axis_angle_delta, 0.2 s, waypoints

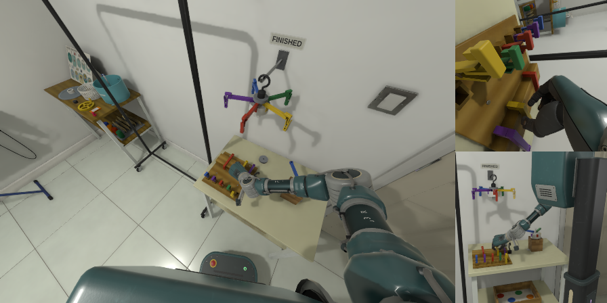R 552 -2 48, 61 -25 -75, 42 90 4, 11, tips 15 28 124, 15 66 125, 6 43 74, -10 40 66, -22 39 59. Base. Camera 128 7 788, 60 8 -80, 13 -99 0

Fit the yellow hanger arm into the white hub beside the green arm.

position: -0.1 0.0 -0.5; gripper: 0.4; thumb: 0.0 0.5 0.0; index: 0.0 -0.5 0.0; middle: 0.0 0.0 0.0; ring: 0.0 0.0 0.0; little: 0.0 0.0 0.0
base: 0.0 0.0 0.0
